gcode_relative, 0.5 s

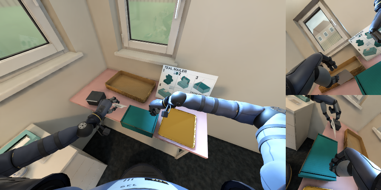R 452 -57 916, -9 3 -100, 56 83 -3, 0, tips 15 44 124, 21 55 125, 4 50 125, -13 51 121, -28 53 109. L 488 187 959, 65 -28 -71, -67 24 -71, 19, tips 15 -29 124, 24 -63 125, 6 -63 125, -10 -40 66, -22 -39 60. Base. Head 2 48. Camera 129 2 1461, 67 2 -74, 3 -100 0

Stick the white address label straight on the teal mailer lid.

T1 G91 G1 X-89.2 Y78.2 Z-21.7 A-0.9 B-3.1 C0.0 S0.0
T2 G91 G1 X0.0 Y0.0 Z0.0 A0.0 B0.0 C0.0 S19.7
